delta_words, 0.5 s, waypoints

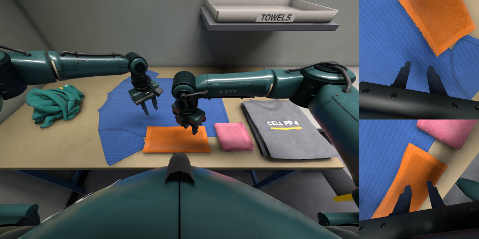R 43 409 298, 15 99 6, 71 -6 -70, 34. L -129 414 408, 7 100 -1, -77 5 -63, 37. Base. Head 0 50. Camera 1308, 0 77 64, 100 0 0

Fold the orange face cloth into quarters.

R left 136 down 31 near 48 tipaway 5 ccw 35 tipright 4 L left 6 down 28 near 39 cw 31 tipright 3 B500500500
